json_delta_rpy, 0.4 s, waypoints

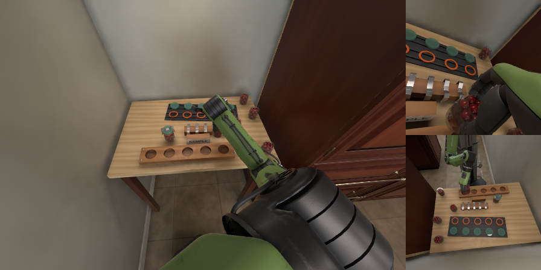R 479 -386 166, 0 1 -100, 48 -88 -1, 50, tips 15 13 125, 23 78 126, 6 78 126, -10 43 55. Base. Camera 113 -44 698, 52 -36 -77, -57 -82 0

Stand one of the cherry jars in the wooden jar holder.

{"arm": {"position": {"x": -1.2, "y": -1.1, "z": 0.3}, "rotation": {"roll": -0.1, "pitch": 0.0, "yaw": 0.0}, "grip": 0.36, "thumb": {"thumb_x": 0.3, "thumb_y": 16.9, "thumb_z": -2.0}, "index": {"index_x": -0.7, "index_y": -7.1, "index_z": -1.0}, "middle": {"middle_x": 0.0, "middle_y": -9.1, "middle_z": -2.0}, "ring": {"ring_x": 0.0, "ring_y": 0.0, "ring_z": -0.1}}, "base": {"forward": -10.1, "left": -0.3, "turn_left": 3.8}}
